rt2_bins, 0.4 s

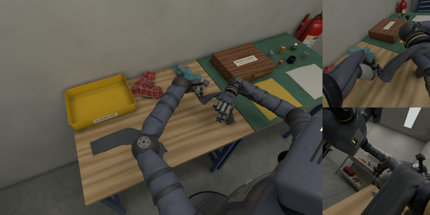R 381 -194 163, -30 75 -59, -21 55 81, 10, tips 15 35 124, 23 59 125, 6 59 125, -10 40 66, -22 39 60. L 551 -231 143, -31 -30 -90, -64 76 -3, 0, tips 14 -39 125, 23 -49 125, 4 -42 122, -10 -43 56, -22 -42 51. Base. Camera 163 277 875, 49 -33 -81, -58 -82 -1

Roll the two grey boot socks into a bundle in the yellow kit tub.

0 128 128 136 128 128 128 229 128 128 128 128 128 128 128 128 128 128 128 128 128 128 128 128 128 131 128 128 128 255 128 128 128 128 128 128 128 128 128 128 128 128 128 128 128 128 128 128
